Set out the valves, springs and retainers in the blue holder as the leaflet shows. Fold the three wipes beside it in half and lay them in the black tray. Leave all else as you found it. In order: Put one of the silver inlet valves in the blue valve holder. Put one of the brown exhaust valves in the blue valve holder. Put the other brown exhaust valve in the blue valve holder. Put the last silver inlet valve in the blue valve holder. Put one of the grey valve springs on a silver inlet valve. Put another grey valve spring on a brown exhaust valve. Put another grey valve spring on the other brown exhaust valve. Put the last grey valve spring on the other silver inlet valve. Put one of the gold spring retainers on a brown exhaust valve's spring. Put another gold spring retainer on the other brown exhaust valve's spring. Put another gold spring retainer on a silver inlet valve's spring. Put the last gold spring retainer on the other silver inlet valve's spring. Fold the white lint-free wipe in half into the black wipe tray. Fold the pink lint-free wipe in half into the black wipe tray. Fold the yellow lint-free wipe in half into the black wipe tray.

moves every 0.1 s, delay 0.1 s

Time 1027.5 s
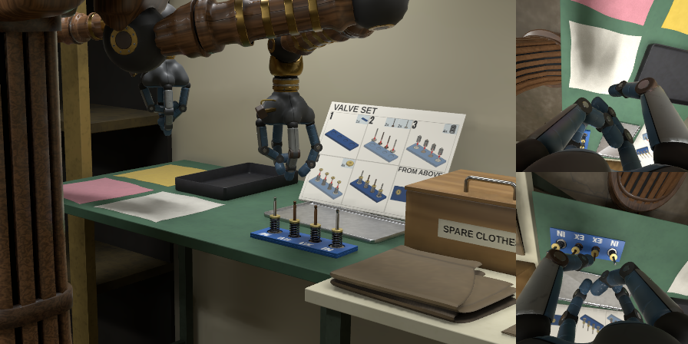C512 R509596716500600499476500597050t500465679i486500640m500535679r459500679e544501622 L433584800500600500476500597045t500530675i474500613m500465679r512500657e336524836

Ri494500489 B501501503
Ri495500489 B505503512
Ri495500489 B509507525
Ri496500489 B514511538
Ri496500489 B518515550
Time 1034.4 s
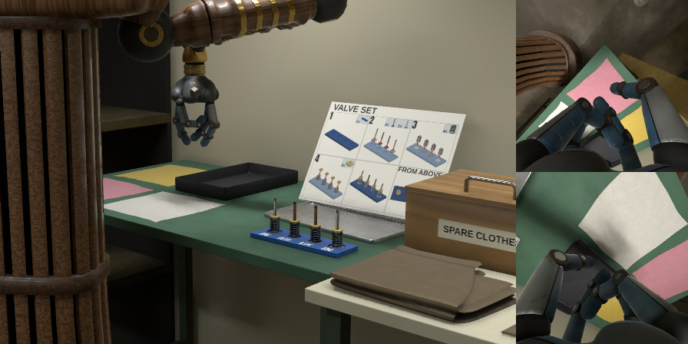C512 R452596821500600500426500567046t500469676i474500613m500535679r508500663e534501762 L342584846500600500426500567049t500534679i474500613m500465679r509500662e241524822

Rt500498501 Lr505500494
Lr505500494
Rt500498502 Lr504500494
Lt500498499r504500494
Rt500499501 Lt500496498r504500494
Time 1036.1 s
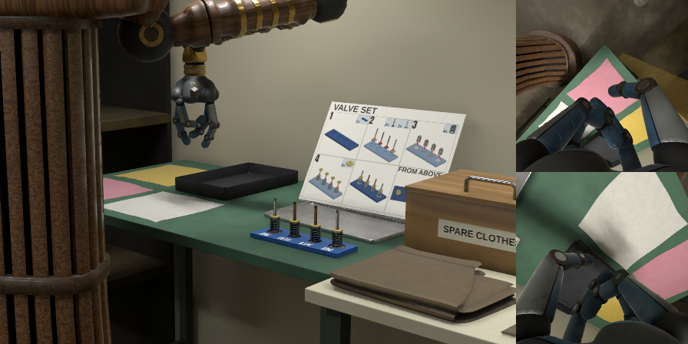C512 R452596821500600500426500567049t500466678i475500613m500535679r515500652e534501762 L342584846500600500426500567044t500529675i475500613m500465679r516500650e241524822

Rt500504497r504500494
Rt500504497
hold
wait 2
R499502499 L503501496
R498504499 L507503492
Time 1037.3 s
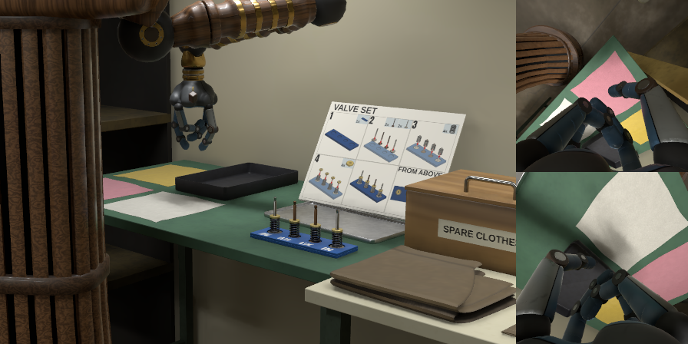C512 R451600821500600500426500567045t500470675i475500613m500535679r516500650e534504764 L353589836500600500426500567044t500529675i475500613m500465679r516500650e251527829

R495511499 L533513469e533508519
R496510500 L533513469
R496510499 L532513470
R496510499 L532513469
R496510499 L533513469
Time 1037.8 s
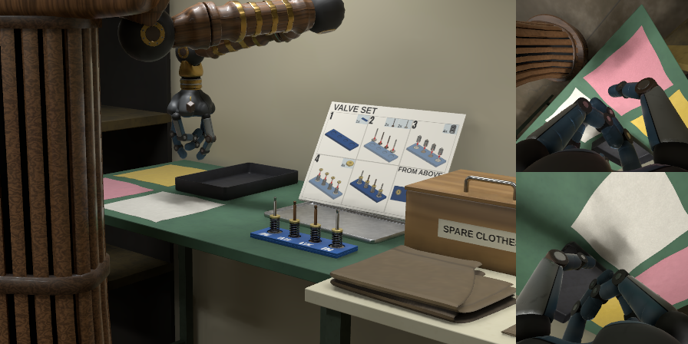C512 R449606821500600500426500567045t500470675i475500613m500535679r516500650e533508767 L370596821500600500426500567044t500529675i475500613m500465679r516500650e267531837

R496511499 L533513469e544511513
R496511499 L532514470e543509511
R496510500 L532514470
R497510499 L532513470
R497511499e498506505 L532513469
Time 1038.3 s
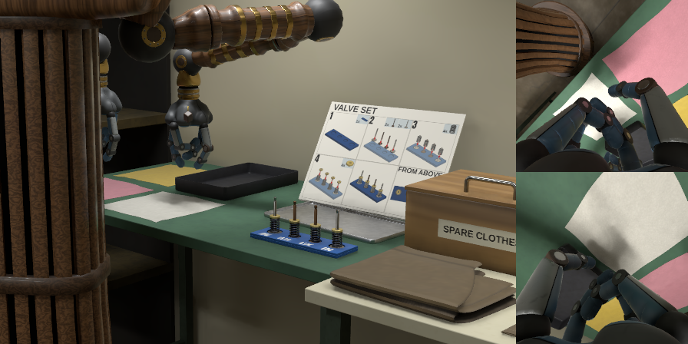C512 R447614821500600500426500567045t500470675i475500613m500535679r516500650e532514770 L391604803500600500426500567044t500529675i475500613m500465679r516500650e299538845

R498511499 L532513469
R498510499 L530512471
R498510499 L528512474
R498511499 L522513479
R499511499 L515514484e521507496
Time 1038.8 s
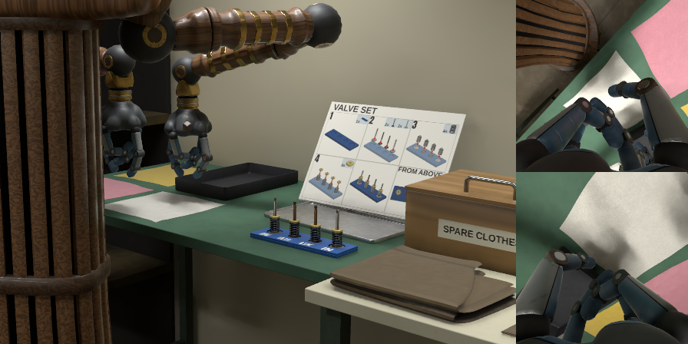C512 R447619821500600500426500567045t500470675i475500613m500535679r516500650e531517771 L406611789499600500426499567044t500529675i475500613m500465679r516500650e320544845

R499511499 L510515489
R499510499 L506517492
R499511500 L503519495
R499511499 L502519497
R499509499 L500520498
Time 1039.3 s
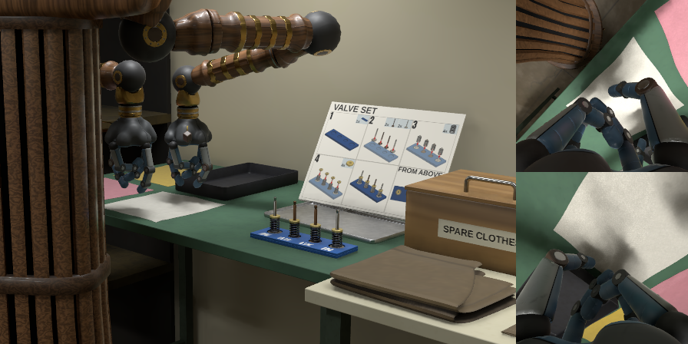C512 R447626821500600500426500567045t500470675i475500613m500535679r516500650e531521772 L412621783500600500426500567044t500529675i475500613m500465679r516500650e328549842

R499506499 L499519499
R498505499 L499516499
R498504499 L499511499
R499502499
hold
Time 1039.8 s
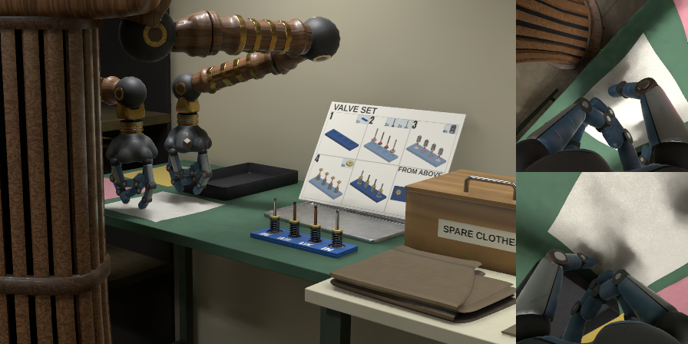C512 R447631821500600500426500567045t500470675i475500613m500535679r516500650e531525772 L413631783500600500426500567044t500529675i475500613m500465679r516500650e327555841

L499499499
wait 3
R499499500
R498499500
hold
hold
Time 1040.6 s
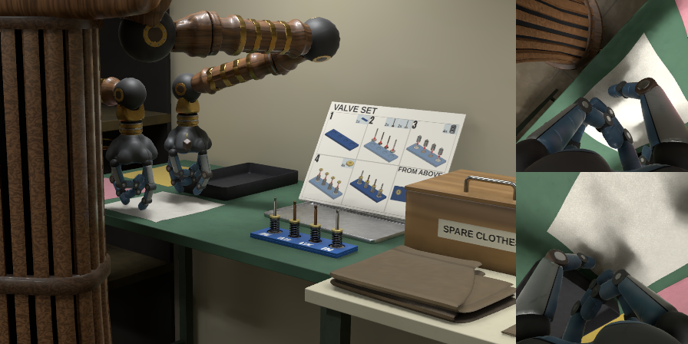C512 R446631821500600500426500567045t500470675i475500613m500535679r516500650e531525772 L413631783500600500426500567044t500529675i475500613m500465679r516500650e327555841

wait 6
R499501499501500501500 L499501500
R500502499 L499502500499500499500
R500502498502500502500 L498503500498500498500
R500502499 L497503500498500497500
R500503498502500501500 L498503499498500497500
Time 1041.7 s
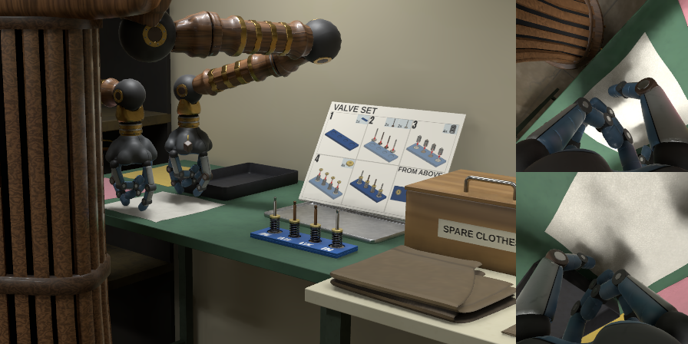C512 R446632821498600502426497567045t500470675i475500613m500535679r516500650e532526770 L413632783501600498426502567044t500529675i475500613m500465679r516500650e325556841

R499503499502500502500 L498503500498500498500
R499503498e502501495 L498503500e493501501
R500503498501500501500 L499503500499500498500e494500500
hold
hold
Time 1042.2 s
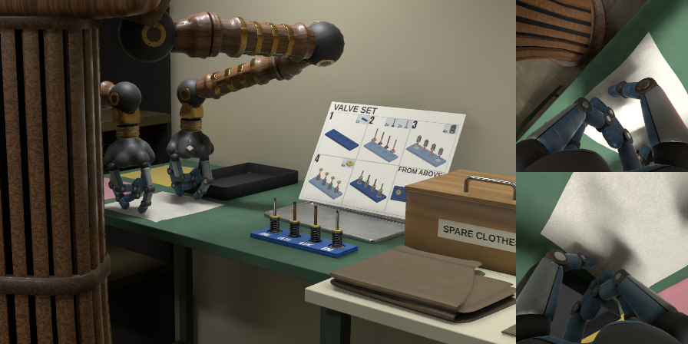C512 R447634821495600504426494567045t500470675i475500613m500535679r516500650e533527767 L412634783506600495426507567044t500529675i475500613m500465679r516500650e320557840

hold
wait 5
R499500499 L499501499
R499501499 L499502499
R499501499
hold
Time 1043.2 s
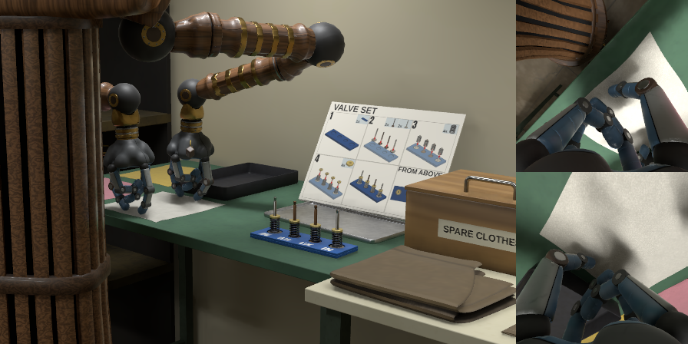C512 R447634821495600504426493567045t500470675i475500613m500535679r516500650e533528767 L412634783506600495426508567044t500529675i475500613m500465679r516500650e320558840

L499500499
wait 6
R499500499 L499501499
R499501499
hold
hold
Lt500495504m500506501
hold
L499502499t500495504
Lt500495503m500506500
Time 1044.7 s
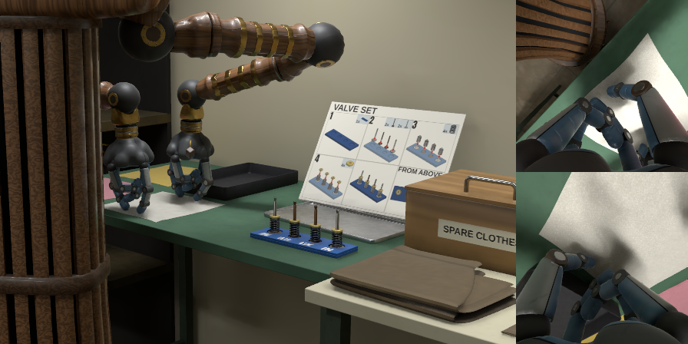C512 R447634821495600505426494567045t500470675i475500613m499535679r516500650e533528767 L412634784505600496426507567035t500525678i475500613m500470680r516500650e320557841

Lt500493502m500506500
Lt500490500m500506500
Lt500488498m500506500
Lt500483494m500506500
Lt500480490m500506500
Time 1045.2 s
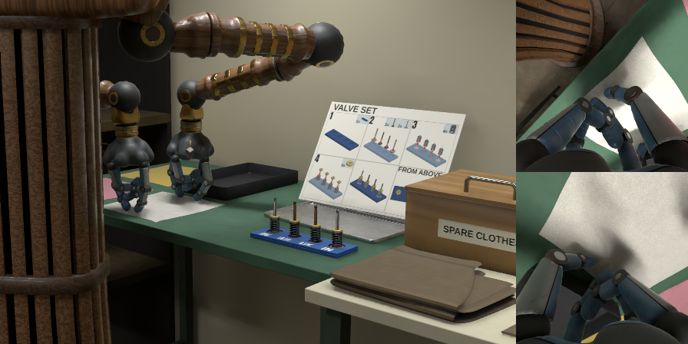C512 R447634821495600504426494567045t500470675i475500613m499535678r516500650e533528767 L412633784505600497426506567020t500517680i475500613m500478681r516500650e320557841

Lt500481489m500507499
Lt500492495m500506499
R499501500500500500500t500500501 Lt500499500m500506499
Lt500502501m500507498
Rt500505501m500495501 Lt500502501m501509497
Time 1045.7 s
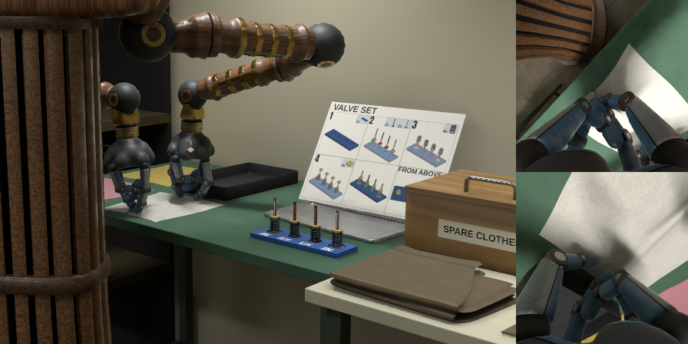C512 R447634821495600505426493567045t500471675i475500613m500535679r516500650e533528767 L413634783507600495426508567000t500500672i475500613m499485680r516500650e319558840

Rt500505504m500494501 Lm501510496
Rt500505504
Rt500505504m500494501
Rt500505503m500494500 Lm501508496
R497504501t500505503m500494500
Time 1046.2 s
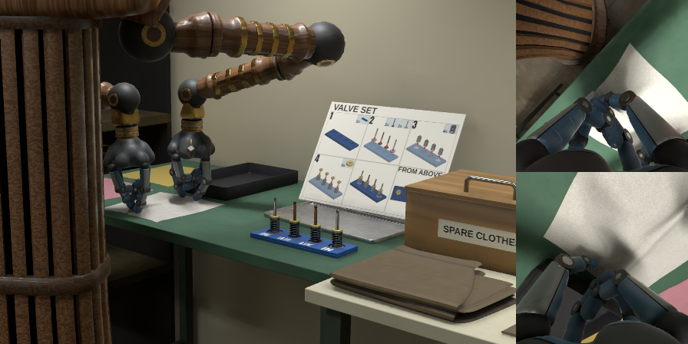C512 R447633820496600504426494567032t500477680i475500613m500528681r516500650e533527767 L413634783507600495426509567000t500502673i475500613m499487680r516500650e319558840

Rt500505502m500494500
Rt500509500m500494500
Rt500516495m500494500
Rt500520491m500494500
Rt500520490m500493499
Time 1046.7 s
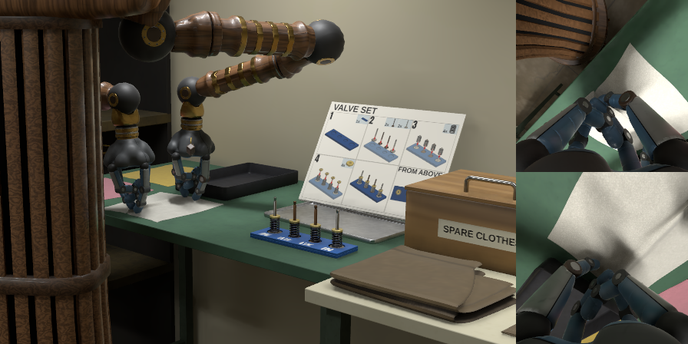C512 R447634821496600504425494566007t500492678i475500613m499518680r516500650e533527768 L413634783507600495426509567000t500502673i475500613m499487680r516500650e319558840

Rt500511493m501493499 Lm501510495
Rt500503497m501494499 Lm501508496
Rm501492498
Rt500500499m500491496
hold
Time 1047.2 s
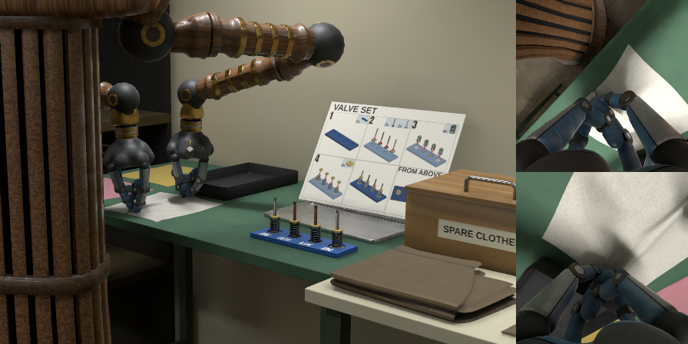C512 R446634821494600505426492566000t500498673i475500613m500514680r516500650e533528767 L413634783507600495426508567000t500502673i475500613m499488679r516500650e319558840

hold
hold
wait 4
R501501497 L498501500
R501500497 L498500500
R500498498 L498498499
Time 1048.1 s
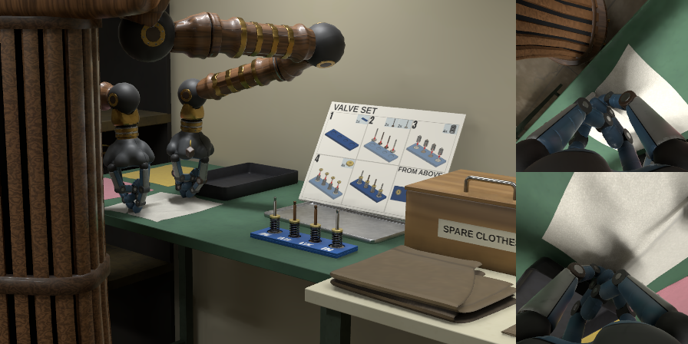C512 R446634821494600505426492567000t500497673i475500613m500513679r516500650e533528766 L412634783506600495426508567000t500502673i475500613m500488679r516500650e319558840

R500496499 L498497499
R499495499 L499496499m500506497
R499495499 L499495499
R499493499 L499493499
R499491499 L499492499
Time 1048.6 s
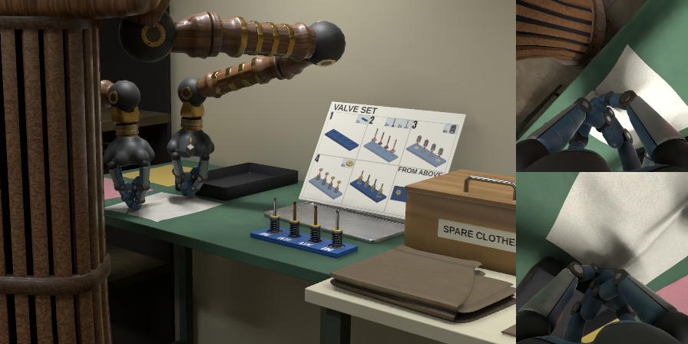C512 R447632821495600505426493567000t500497673i475500613m500512679r516500650e534527766 L412632783506600495426508567000t500503674i475500613m500489679r516500650e320557841

R499490499 L499491499
R499490499 L499490499
R499491499 L499490499
R499491499 L499491499
R499490499 L499491500
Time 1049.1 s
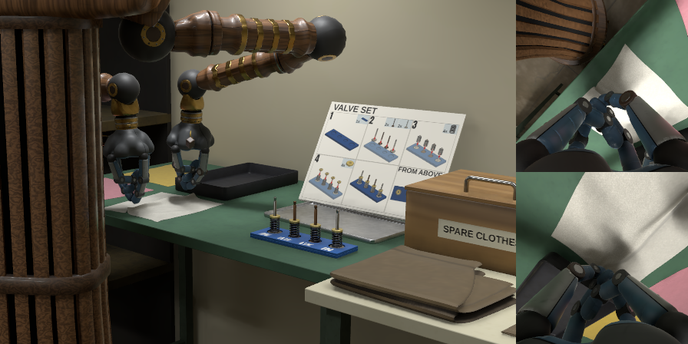C512 R447627821495600505426493567000t500497673i475500613m500512679r516500650e534524766 L412627783506600495426508567000t500503674i475500613m500489679r516500650e320555841

R499490499 L499491500
R499491500 L499492499
R499493499 L499493499
R499496499 L499496499
hold
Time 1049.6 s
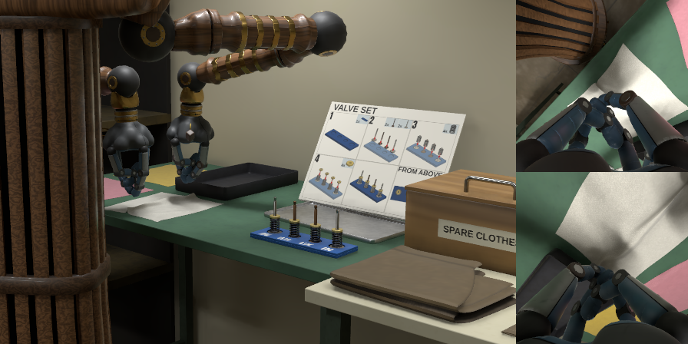C512 R447622821495600505426493567000t500497673i475500613m500512679r516500650e534521765 L412622783506600495426508567000t500503674i475500613m500489679r516500650e320553842

hold
hold
L499499499
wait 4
Lt500510503i503500510m500494501r493500508
Li504500511r491500510
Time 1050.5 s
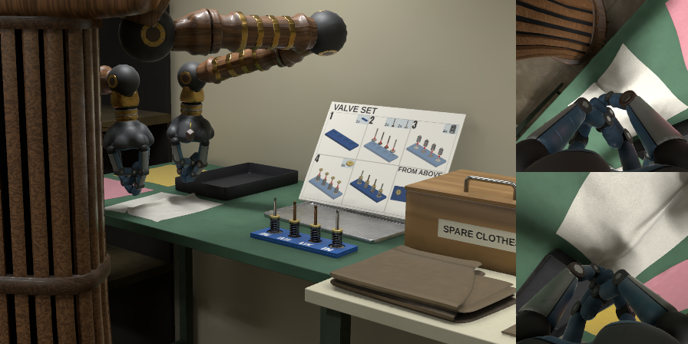C512 R447622821495600505426493567000t500497673i475500613m500512679r516500650e534521765 L412622783506600495426508567000t500505674i475500614m500488679r515500651e320553842

Lt500510503i504500511r490500510
Lt500510502i505500511m500494501r490500509
Lt500510502i505500511m500494501r489500509
Lt500510501i505500510m500494500r490500507
Lt500510501i506500510m500494500r491500505
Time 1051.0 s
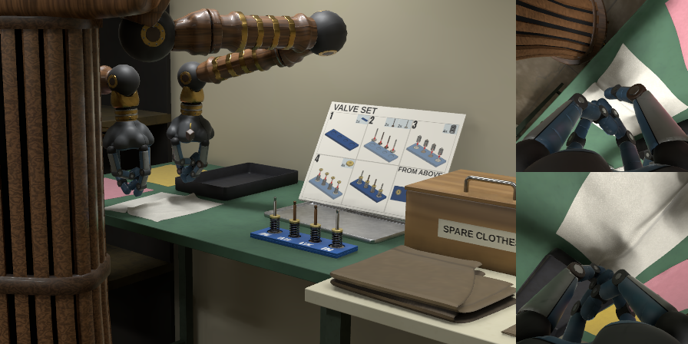C512 R447622821495600505426493567000t500497673i475500613m500512679r516500650e534521765 L412622783506600495426508567022t500521678i481500630m500480680r500500666e320553842

Lt500510501i506500510m500494500r491500505
Lt500510500i507500510m500494500r491500504
Lt500510500i507500510m500494500r491500504
Lt500510500i508500510m500494500r491500504
Lt500510499i508500509m500494499r491500503
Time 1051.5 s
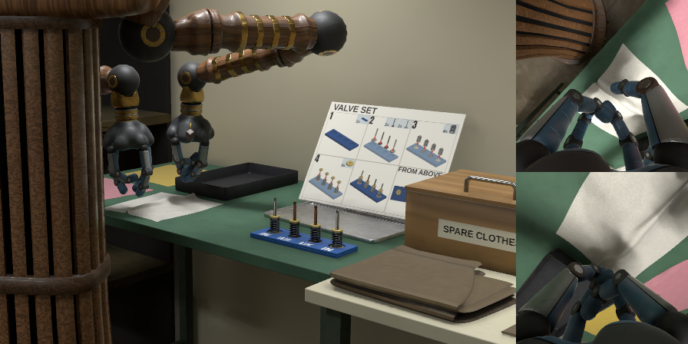C512 R447622821495600505426493567000t500497673i475500613m500512679r516500650e534521765 L412622783506600495426508567049t500538679i492500646m500470680r485500673e320553842

Rt500490503m500506501r496500506 Lt500506499i509500509m500494499r491500503
Rr491500510 Lt500505500i509500509m500494499r491500503
Rt500490503r490500510 Lt500504501i509500509m500494499r491500503
Rt500490502m500506500r490500509 Li510500508m500494499r491500502
Rt500490502m500506501r490500508 Li510500508m500493500r491500502
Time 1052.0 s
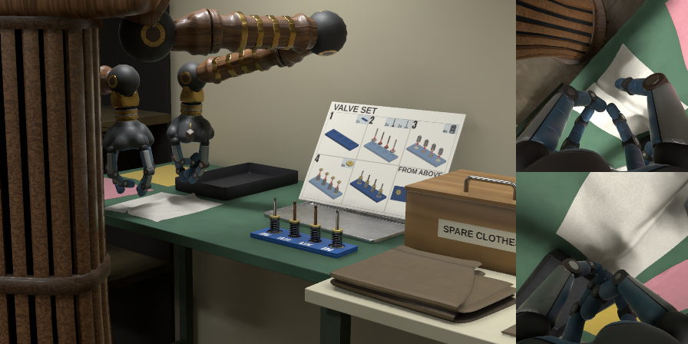C512 R447622821495600505426493567011t500486677i474500614m500517680r507500660e534521765 L412622783506600495426508567065t500547678i504500659m500463678r473500677e320553842

Rt500490502m500506501r490500507 Li511500507m500491500
Rt500490501m500506500r491500505 Li511500507m500493501
Rt500490501m500506500r491500505 Li511500506
Rt500490501m500506500r491500505 Li512500506
Rt500490500m500506500r491500504 Li512500506
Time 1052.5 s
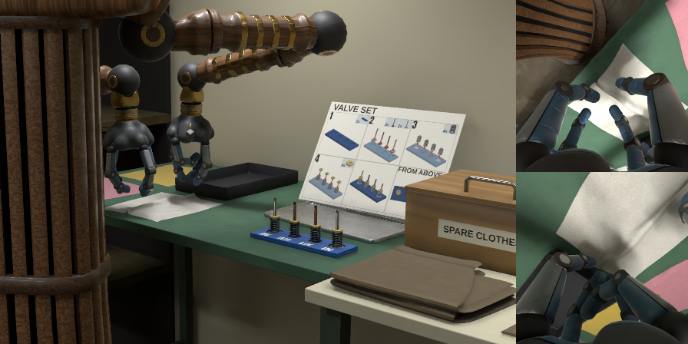C512 R447622821495600505426493567036t500470679i474500614m500526680r493500669e534521765 L412622783506600495426508567075t500548679i520500669m500453679r466500679e320553842

Rt500490500m500506500r491500504 Li511500505
Rt500490500m500506500r492500503 Li508500504
Rt500493499m500506500r491500503 Li506500504
Rt500497498m500506499r491500503 Li504500503r506500501
Rt500499499m500506499r491500502 Li504500503
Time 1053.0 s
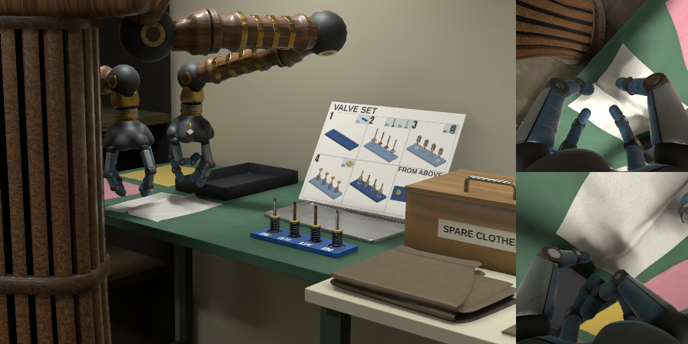C512 R447622821495600505426493567059t500456678i474500614m500534680r480500675e534521765 L412622783506600495426508567075t500548679i534500677m500453679r466500679e320553842

Rt500498501m500506499r491500502 Lr513500495
Rt500497501m500507500r491500502 Lr513500494
Rm500508500r490500502 Lr513500494
Rm500507500 Lr512500493
Lr512500493
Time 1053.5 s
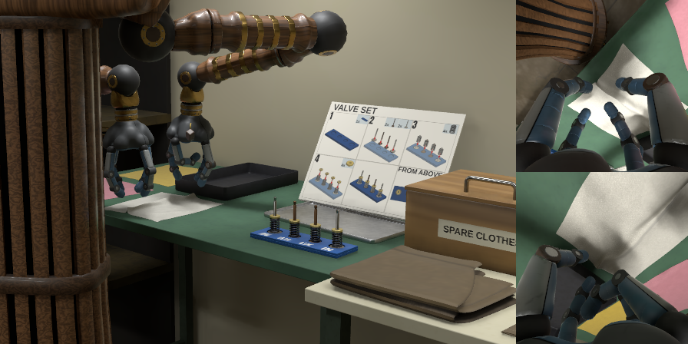C512 R447622821495600505426493567072t500453679i474500614m500544679r466500678e534521765 L412622783506600495426508567075t500548679i537500679m500453679r483500674e320553842

Lr511500493
Lr511500492
Lr511500492
Lr510500491
Lr510500491
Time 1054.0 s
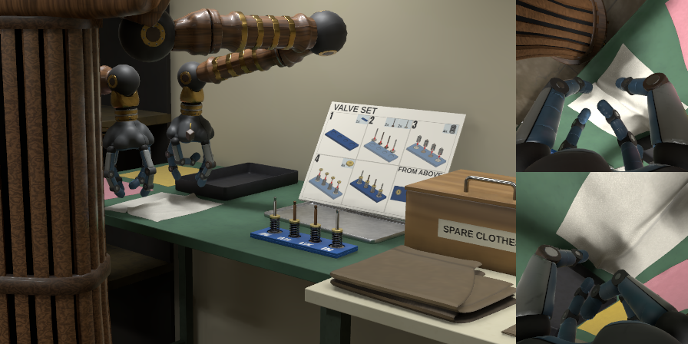C512 R447622821495600505426493567075t500453679i474500614m500547679r463500678e534521765 L412622783506600495426508567075t500548679i537500679m500453679r501500660e320553842

Lr509500491
L499500499r509500490
R499501499 L499502499r509500490
R499504500499500499500 L499504498501500501500r508500490
R499506500499500498500e496500509 L499506498501500502500r508500490
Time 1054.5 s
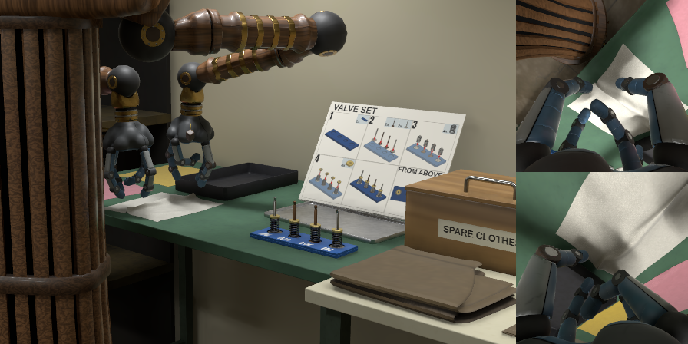C512 R447623821495600504426494567075t500453679i474500614m500547679r463500678e534521766 L412623783505600496426507567075t500548679i537500679m500453679r515500646e321553842

R498506500499500498500 L500507499501500502500r507500489
R498506500 L499507498502500501500r507500489e507498500
R499507500499500499500 L499507498502500501500r506500489
R499507500499500498500r497501502 L499506498502500502500r506500489
R499507500498500498500r493501503 L499506499r504500491
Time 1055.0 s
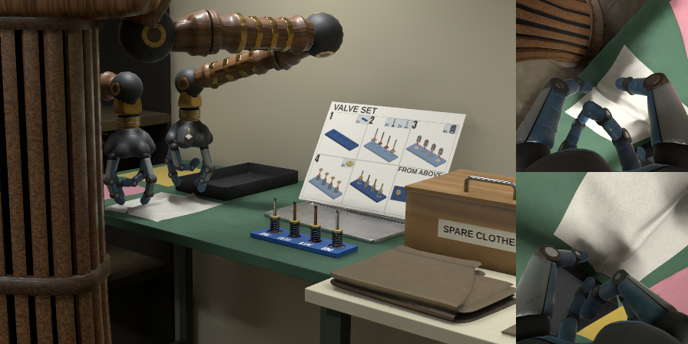C512 R447627821498600502426497567075t500453679i474500614m500547679r468500676e532522769 L412627783502600498426503567075t500547679i537500679m500453679r524500631e324553842

R500508501r489501504 L500506499501500501500r502500493
R500508501498500499500r487501504 L500505499501500501500r500500495
R501508500r487502504 L499503499r500500495
L499501500r500500495
Rr487502504 Lr500500495
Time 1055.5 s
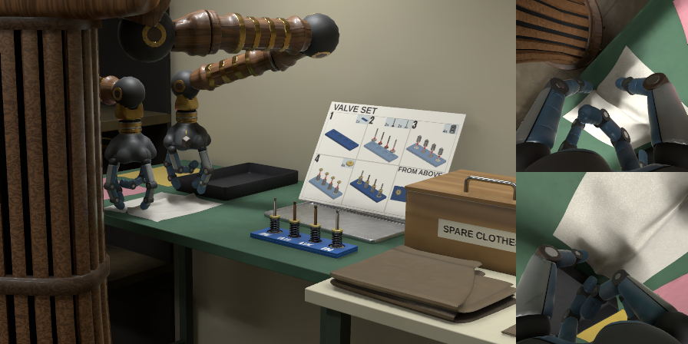C512 R446628821501600502425500567075t500453679i474500614m500547679r473500674e531523773 L412630782500600500426500567075t500547679i537500679m500453679r527500619e327554841

Lr499500496
Rr487501505 Lr499500496
Rr487500505 Lr499500497
L499499500
Rr487499505 Lr500500499
hold
Rr487498505
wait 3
Rr487499505
Rr487500505
hold
hold
Rr487500505
hold
hold
R500500500
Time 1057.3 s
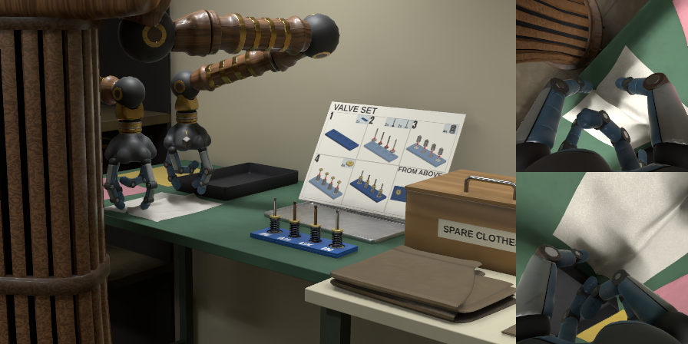C512 R446629821501600502425500567075t500453679i474500614m500547679r473500672e531523773 L412630783500600500426500567075t500547679i537500679m500453679r526500614e327554841

R500496499
R500492499r487500504
R499488498r489500504 L499499499
R498487498500497501500r496500503
R498489499500494500500r501500502
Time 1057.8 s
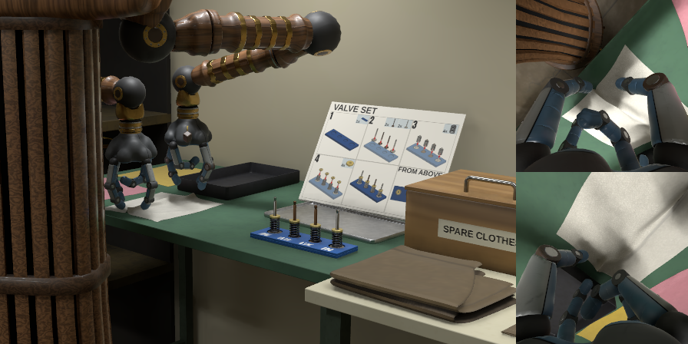C512 R447625821500600500425500566075t500453679i474500614m500547679r458500678e531521772 L412630783500600500426500567075t500547679i537500679m500453679r526500614e327554841

R499494499500489500500r505500500e499491502
R499497499500485500500e498491503
R499498499500484500500
R499499499500484500500
R499499499500484500500r501500500
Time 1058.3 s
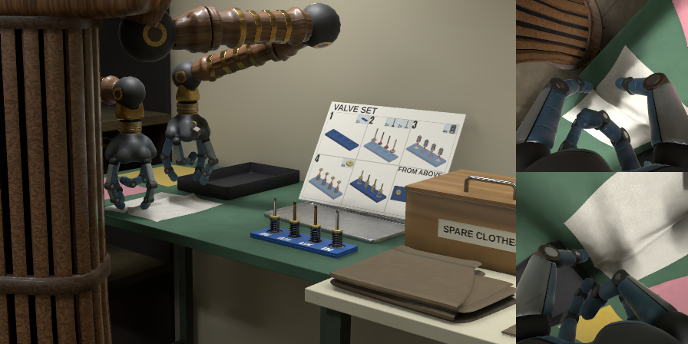C512 R446622821500600501410500543075t500453679i474500614m500547679r462500679e531516772 L412630783500600500426500567075t500547679i537500679m500453679r526500614e327553841

R499498499500483500500
R499498499500483500500
R499498499500484500500
R499498499500484499500e496494505
R499498499500483499500
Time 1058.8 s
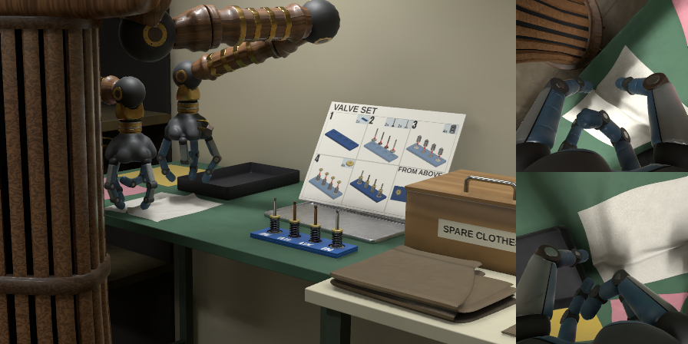C512 R446622821500600500401500511075t500453679i474500614m500547679r462500679e530513773 L412630783500600500426500567075t500547679i537500679m500453679r526500614e327554841

R498498500500483500500
R499498500500484500500e498494503
R499499499500484500500
R499499499500484500500
R499499499500484500500
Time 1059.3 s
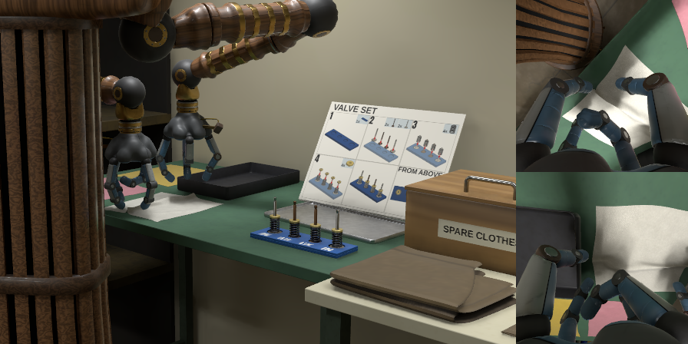C512 R446621821500600500402500479075t500453679i474500614m500547679r462500679e529509774 L412630783500600500426500567075t500547679i537500679m500453679r526500614e327554841

R499498499500484500500
R499498499500484500500
R499499499500483500500e499493502
R499499499500483500500
R499498499500484500500
